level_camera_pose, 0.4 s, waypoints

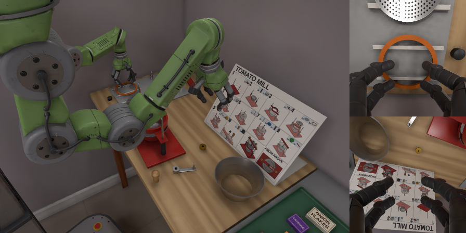R 128 490 653, 22 95 23, -73 0 69, 44, tips 19 -30 147, 18 30 146, -18 30 147, -18 -30 147. L -270 736 1141, 0 100 -1, -85 0 -52, 43, tips 19 30 146, 18 -29 146, -18 -30 147, -18 30 146. Base. Camera 794, 0 65 76, 100 0 0
R532623413522595523427500569044t500500500i500500500m500500500r500500500 L433684535500600499415500448043t500500500i500500500m500500500r500500500 B500500500

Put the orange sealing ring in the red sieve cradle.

L433684535500600500414500448043i500499500r500501500
